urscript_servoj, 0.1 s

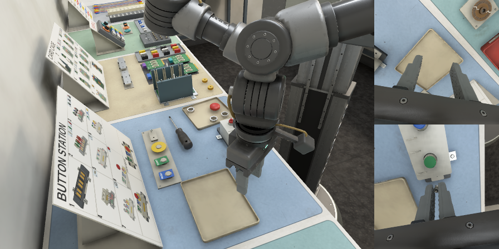R joints 86 4 -114 112 -69 -12 -39, 384 -54 85, 0 0 -100, -82 58 0, 8. L joints 98 -3 -115 72 -68 15 72, 566 20 172, 0 0 -100, 100 -7 0, 46. Torso joints 859. Base. Camera 913 161 617, -59 -51 -62, -60 80 -8
servoj([1.5074, 0.0772, -1.9882, 1.9565, -1.2021, -0.2136, -0.6757]) # right
rq_move(237) # right
servoj([1.7018, -0.0565, -2.0012, 1.2501, -1.1905, 0.2595, 1.2611]) # left
rq_move(148) # left
set_torso([0.859])
set_base([0.000, 0.000, 0.0000])

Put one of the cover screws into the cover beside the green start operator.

servoj([1.4795, 0.0704, -2.0013, 1.9282, -1.1886, -0.2383, -0.6963]) # right
rq_move(255) # right
set_base([0.000, 0.000, 0.0001])
